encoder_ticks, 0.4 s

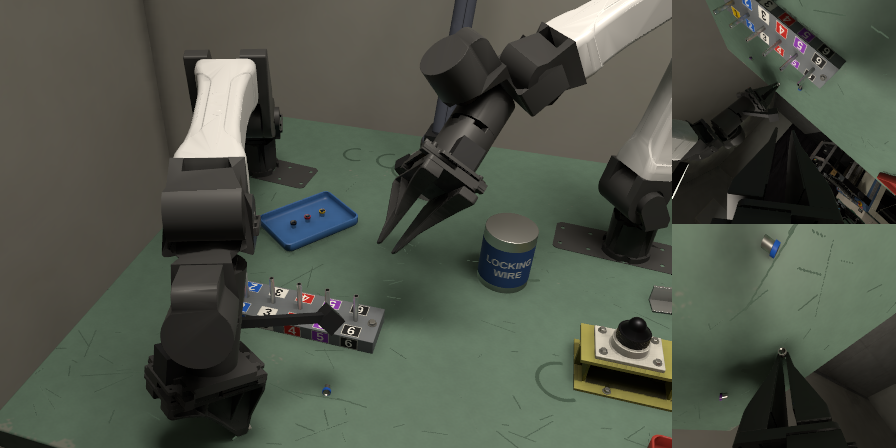R joints 25 62 35 68 98 55, 548 -63 15, 29 -2 -96, 50 86 13, 7. L joints 51 -12 131 8 119 58, 341 28 136, 81 -25 -53, -8 84 -53, 17. Camera 899 188 577, -75 -31 -59, -38 92 0
2330,2753,2443,2827,3166,2670,7,2631,1911,3533,2142,3397,2709,17

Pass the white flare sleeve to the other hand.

2330,2756,2431,2841,3167,2670,2,2631,1911,3534,2141,3397,2709,17
